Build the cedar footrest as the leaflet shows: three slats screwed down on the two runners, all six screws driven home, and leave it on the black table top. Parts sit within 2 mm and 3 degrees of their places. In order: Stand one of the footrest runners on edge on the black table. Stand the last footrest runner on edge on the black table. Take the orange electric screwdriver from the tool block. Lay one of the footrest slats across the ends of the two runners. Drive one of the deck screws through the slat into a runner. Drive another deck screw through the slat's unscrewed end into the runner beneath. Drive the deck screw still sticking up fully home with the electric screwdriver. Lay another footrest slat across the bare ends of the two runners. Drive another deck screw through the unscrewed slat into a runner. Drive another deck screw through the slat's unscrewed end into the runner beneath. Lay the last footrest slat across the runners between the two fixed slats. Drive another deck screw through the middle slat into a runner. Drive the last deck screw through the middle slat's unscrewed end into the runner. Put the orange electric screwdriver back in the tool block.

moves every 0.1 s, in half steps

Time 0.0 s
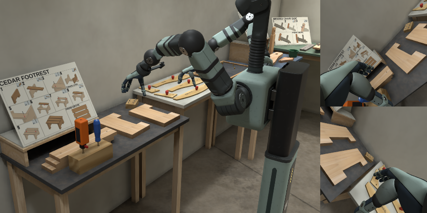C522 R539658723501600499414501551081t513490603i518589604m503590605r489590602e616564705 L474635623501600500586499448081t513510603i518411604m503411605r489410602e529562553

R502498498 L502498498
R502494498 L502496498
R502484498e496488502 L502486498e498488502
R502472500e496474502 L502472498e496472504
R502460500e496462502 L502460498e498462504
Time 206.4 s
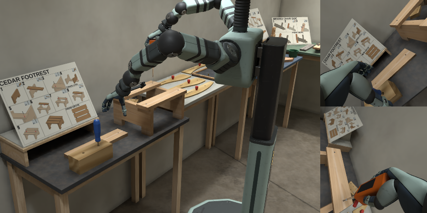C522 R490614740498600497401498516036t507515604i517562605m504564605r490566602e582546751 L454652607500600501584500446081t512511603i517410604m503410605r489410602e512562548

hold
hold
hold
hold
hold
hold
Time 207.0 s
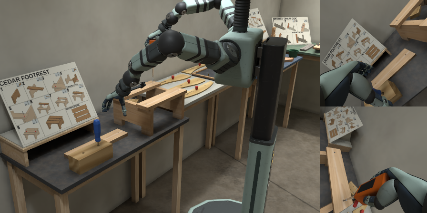C522 R490614740498600497401498516036t507515604i518562605m504564605r489566602e582546751 L454652607500600501584500446081t512511603i517410604m503410605r489410602e512562548

hold
hold
hold
R502500502
R500504502
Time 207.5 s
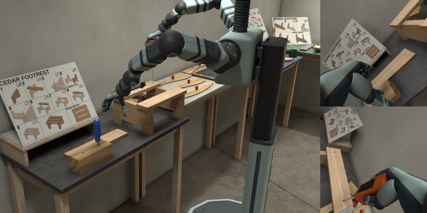C522 R490614740498600497401498516036t507515604i518562605m504564605r489566602e582546751 L454652607500600501584500446081t512511603i517410604m503410605r489410602e512562548

R500510502
R502514502
R502516502
R502518502
R504516500
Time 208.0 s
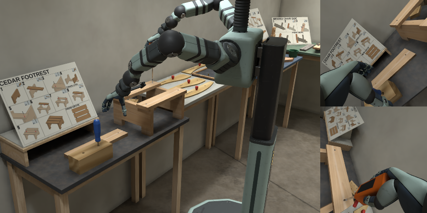C522 R490619740498600497401498516036t507515604i518562605m504564605r489566602e581548752 L454652607500600501584500446081t512511603i517410604m503410605r489410602e512562548

R504512500
R504510500
R504510502502500500500
R504512502
R504514502
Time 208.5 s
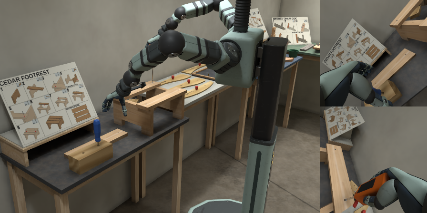C522 R490621740497600498401497516036t507515604i518562605m504564605r489566602e580549752 L454652607500600501584500446081t512511603i517410604m503410605r489410602e512562548

R504514504
R504516506
hold
R506516504
R506518504
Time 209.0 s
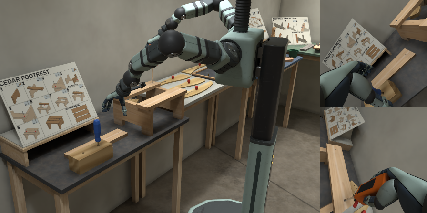C522 R489621740497600498401497515036t507515604i518562605m504564605r489566602e580549752 L454652607500600501584500446081t512511603i517410604m503410605r489410602e511562549

R506518506
R506520506
hold
R506520506
R506522506
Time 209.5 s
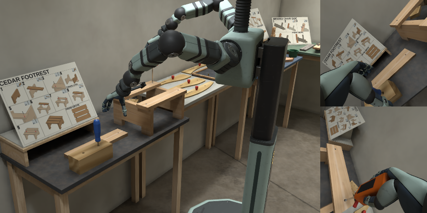C522 R489621740497600497401497515036t507515604i518562605m504564605r490566602e580550752 L454652607500600501584500446081t512511603i517410604m503410605r489410602e511562549

hold
hold
hold
hold
hold
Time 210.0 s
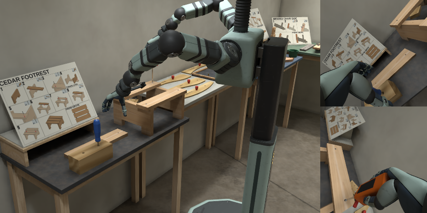C522 R489622740497600497401498515036t507515604i518562605m504564605r490566602e580550752 L454652607500600501584500446081t512511603i517410604m503410605r489410602e511562549

R506520506t506538486
R506520506
R506522506
hold
R506522506
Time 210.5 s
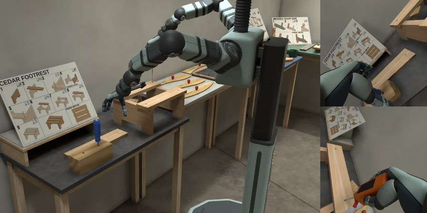C522 R489622740497600497401498515036t507514604i518562605m504564605r490566602e579550753 L454652607500600501584500446081t512511603i517410604m503410605r489410602e511562549

R506522508
R506524508
hold
R508524506t509539486
hold
